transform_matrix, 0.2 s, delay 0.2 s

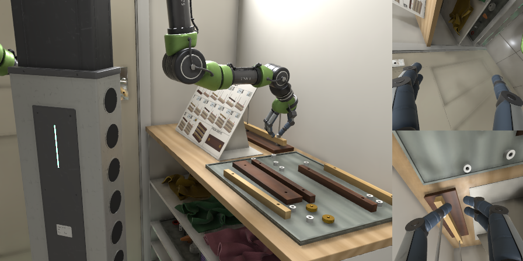R 427 -497 90, 20 19 -96, -56 83 5, 22, tips 0 -20 145, 12 19 146, -12 19 146. L 237 193 66, 75 -13 -64, -63 11 -77, 126, tips 0 75 145, 12 -74 147, -12 -74 147. Base. Camera -929 -583 475, 92 27 -28, 29 -96 2
right matrix: -0.803 -0.562 0.199 0.427 -0.530 0.825 0.193 -0.497 -0.273 0.049 -0.961 0.090; gripper: 0.022; thumb: 0.000 -0.020 0.145; index: 0.012 0.019 0.146; middle: -0.012 0.019 0.146
left matrix: -0.172 -0.633 0.755 0.237 -0.985 0.109 -0.132 0.193 0.001 -0.766 -0.642 0.066; gripper: 0.126; thumb: 0.000 0.075 0.145; index: 0.012 -0.074 0.147; middle: -0.012 -0.074 0.147
base: 0.000 0.000 0.000

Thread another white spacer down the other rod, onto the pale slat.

right matrix: -0.782 -0.622 0.045 0.339 -0.620 0.783 0.047 -0.449 -0.065 0.009 -0.998 0.072; middle: -0.012 0.019 0.147
left matrix: -0.172 -0.633 0.755 0.237 -0.985 0.109 -0.133 0.193 0.002 -0.767 -0.642 0.066
